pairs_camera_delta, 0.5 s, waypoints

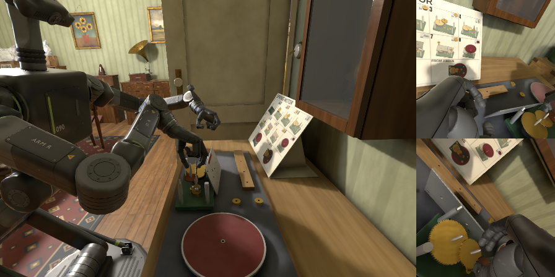R -51 85 683, 10 99 11, 99 -10 -4, 26, tips 15 26 125, 24 67 125, 6 67 125, -10 40 66, -22 39 59. L -6 -38 884, -14 82 -55, -98 -4 19, 13, tips 17 -27 106, 17 -66 108, 6 -43 75, -10 -40 66, -21 -39 60. Base. Camera 431, -3 -94 -35

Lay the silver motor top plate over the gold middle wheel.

R: position x=-3 y=+10 z=+2 rotation rx=-0.8 ry=+0.0 rz=+0.6 grip=-1 thumb thumb_x=+0 thumb_y=+0 thumb_z=+0 index index_x=+0 index_y=+0 index_z=+0 middle middle_x=+0 middle_y=+0 middle_z=+0 ring ring_x=+0 ring_y=+0 ring_z=+0 little little_x=+1 little_y=+0 little_z=+0 | L: position x=+0 y=+0 z=-1 grip=-1 thumb thumb_x=+0 thumb_y=+0 thumb_z=+0 index index_x=+0 index_y=+0 index_z=+0 middle middle_x=+0 middle_y=+0 middle_z=-1 ring ring_x=+0 ring_y=+0 ring_z=+0 little little_x=+0 little_y=+0 little_z=+0 | base forward=+0 left=+0 turn_left=+0.0
